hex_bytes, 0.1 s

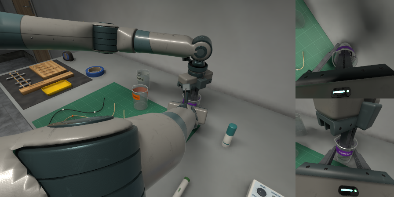R 180 434 551, 33 47 82, 93 0 -37, 68. L 179 443 549, 0 100 0, 89 0 46, 1. Camera 476, 0 58 81, 100 0 0

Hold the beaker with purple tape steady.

800800800800800800818800800800800800800FF3
